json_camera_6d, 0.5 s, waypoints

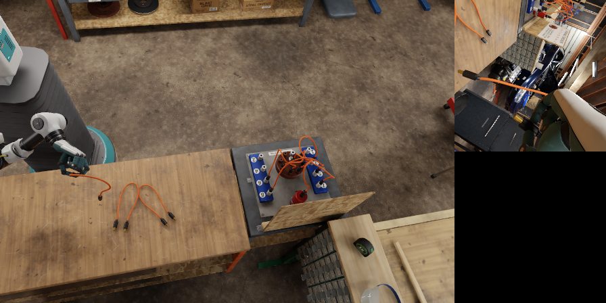R -560 96 1226, -1 99 -12, 98 4 18, 2, tips 20 36 105, 19 60 107, 7 45 62, -10 43 56, -22 42 51. Base. Camera 2387, 10 -45 -89
{"arm": {"position": [-0.560, 0.096, 1.226], "rotation": [-0.182, 0.119, 0.976, 0.983, 0.036, 0.178], "gripper": 0.002, "thumb": [0.020, 0.036, 0.105], "index": [0.019, 0.060, 0.107], "middle": [0.007, 0.045, 0.062], "ring": [-0.010, 0.043, 0.056], "little": [-0.022, 0.042, 0.051]}, "base": [0.000, 0.000, 0.000]}

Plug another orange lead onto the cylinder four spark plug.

{"arm": {"position": [-0.527, -0.012, 1.184], "rotation": [-0.490, -0.117, 0.864, 0.835, -0.348, 0.427], "gripper": 0.000, "thumb": [0.022, 0.062, 0.088], "index": [0.026, 0.030, 0.080], "middle": [0.007, 0.045, 0.062], "ring": [-0.010, 0.043, 0.056], "little": [-0.021, 0.042, 0.051]}, "base": [0.000, 0.000, 0.000]}
